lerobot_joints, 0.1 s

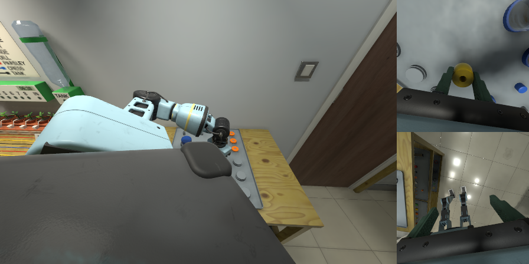R joints 106 39 -56 131 -71 115 -85, 325 -168 348, 0 0 -100, 0 -100 0, 110. L joints 67 79 -69 113 -106 74 50, 378 436 67, 1 1 -100, -27 96 1, 39. Torso joints 460. Base. Head 66 39. Camera 115 78 608, 32 71 -63, 91 -41 0
{"right_j1.pos": 105.6, "right_j2.pos": 39.2, "right_j3.pos": -56.2, "right_j4.pos": 130.6, "right_j5.pos": -71.2, "right_j6.pos": 115.3, "right_j7.pos": -85.3, "right_grip.pos": 100, "left_j1.pos": 67.4, "left_j2.pos": 79.4, "left_j3.pos": -68.8, "left_j4.pos": 112.6, "left_j5.pos": -105.6, "left_j6.pos": 74.0, "left_j7.pos": 49.5, "left_grip.pos": 36, "t1.pos": 460.4, "forward.pos": 0.0, "left.pos": 0.0, "turn_left.pos": 0.0, "pan.pos": 66.0, "tilt.pos": 39.3}

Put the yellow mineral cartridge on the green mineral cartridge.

{"right_j1.pos": 105.7, "right_j2.pos": 39.2, "right_j3.pos": -56.2, "right_j4.pos": 130.6, "right_j5.pos": -71.2, "right_j6.pos": 115.3, "right_j7.pos": -85.2, "right_grip.pos": 100, "left_j1.pos": 68.7, "left_j2.pos": 86.4, "left_j3.pos": -66.2, "left_j4.pos": 116.7, "left_j5.pos": -100.4, "left_j6.pos": 75.9, "left_j7.pos": 46.6, "left_grip.pos": 30, "t1.pos": 460.4, "forward.pos": -0.2, "left.pos": 0.0, "turn_left.pos": 0.0, "pan.pos": 65.9, "tilt.pos": 39.3}
